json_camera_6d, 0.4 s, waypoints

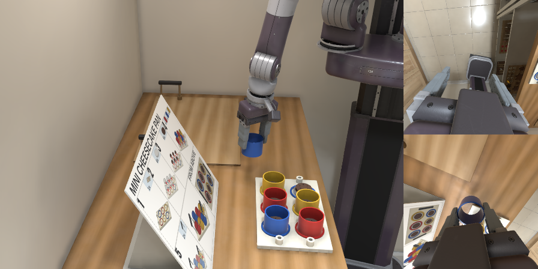R 139 16 1272, -7 82 56, 87 -23 44, 57. L 659 52 967, 0 88 47, -95 -15 28, 94. Base. Camera 1594, 0 -88 -47
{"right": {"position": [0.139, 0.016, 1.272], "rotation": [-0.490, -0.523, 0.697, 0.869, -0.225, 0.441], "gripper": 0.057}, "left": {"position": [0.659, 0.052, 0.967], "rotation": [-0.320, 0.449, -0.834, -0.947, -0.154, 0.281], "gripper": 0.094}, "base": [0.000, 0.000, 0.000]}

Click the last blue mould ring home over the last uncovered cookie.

{"right": {"position": [0.253, 0.062, 1.201], "rotation": [-0.491, -0.515, 0.703, 0.869, -0.229, 0.439], "gripper": 0.048}, "left": {"position": [0.659, 0.052, 0.967], "rotation": [-0.320, 0.448, -0.835, -0.947, -0.155, 0.280], "gripper": 0.094}, "base": [0.000, 0.000, 0.000]}
